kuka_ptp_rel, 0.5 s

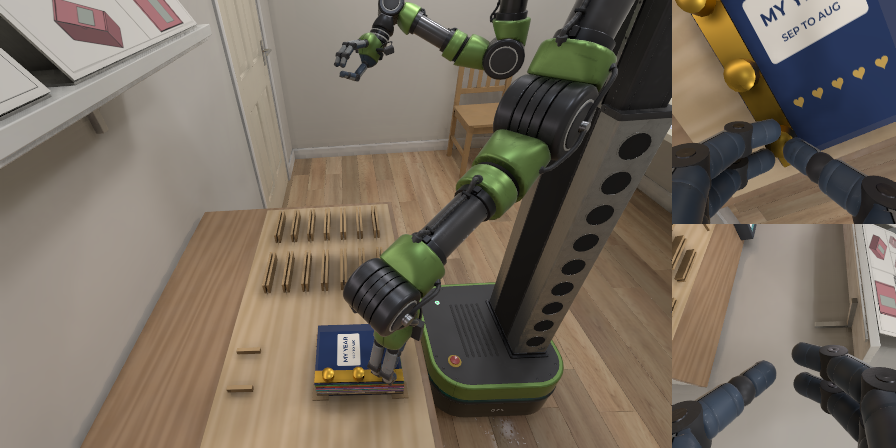R joints 23 -10 127 35 -99 -56, 500 -195 1215, 70 68 -21, 15 15 98, 11, tips 0 -14 145, 12 14 147, -12 14 147. L joints 37 23 49 10 -103 17, 450 484 881, 8 10 -99, -57 -81 -13, 3, tips 0 8 142, 12 -11 146, -12 -13 146. Torso joints 843. Base. Camera 505 800 1452, 4 -79 -62, -100 0 -7

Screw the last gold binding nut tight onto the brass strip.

R: PTP_REL {A1 0.03, A2 0.04, A3 -0.05, A4 0.02, A5 -0.01, A6 -0.02}
L: PTP_REL {A1 -4.03, A2 -2.61, A3 4.11, A4 -26.15, A5 6.48, A6 -47.97}
L: GRIP(0.0)
